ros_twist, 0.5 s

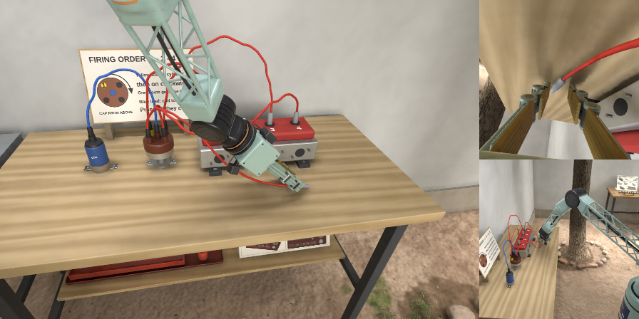R 759 -791 39, 13 -69 -71, 98 18 0, 40. Base. Camera 149 -496 569, 80 -17 -58, -19 -98 3

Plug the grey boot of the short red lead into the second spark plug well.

twist: {linear: {x: -0.001, y: -0.001, z: -0.013}, angular: {x: 0.00, y: 0.00, z: 0.00}}
gripper: {position: 0.000}
cmd_vel: {linear: {x: 0.000, y: 0.000}, angular: {z: 0.000}}
